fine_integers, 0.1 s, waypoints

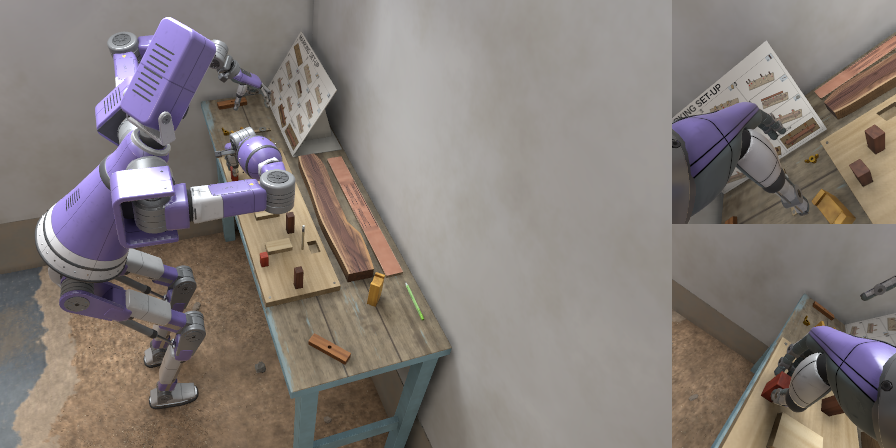R 346 205 846, -1 0 -100, -4 100 0, 16, tips 15 31 124, 24 62 125, 6 62 125, -10 43 56. L 451 379 972, 0 0 -100, -100 0 0, 93, tips 15 7 124, 24 -101 125, 6 -101 125, -10 -40 66. Base. Camera 109 -1254 2107, 28 64 -72, 94 -33 7
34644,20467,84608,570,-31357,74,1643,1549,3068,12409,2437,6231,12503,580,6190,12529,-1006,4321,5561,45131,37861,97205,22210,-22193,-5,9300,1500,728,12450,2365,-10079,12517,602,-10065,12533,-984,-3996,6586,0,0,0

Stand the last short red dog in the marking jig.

34654,20462,84067,289,-31371,75,205,1720,5175,11673,2244,5065,12107,532,5009,12034,-1003,4277,5600,45143,37821,97202,22211,-22194,-7,9257,1511,693,12434,2361,-10075,12519,599,-10081,12532,-984,-4016,6544,3,0,0
